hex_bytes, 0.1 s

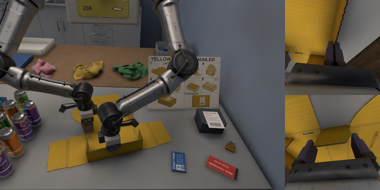R -221 617 602, 0 100 0, -31 0 95, 86. L -89 598 453, 0 100 0, 32 0 -95, 3. Base. Camera 664, 3 59 81, 100 -6 0

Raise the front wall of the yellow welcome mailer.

81E78E7CF800800800165800800800800800800FF6800800800
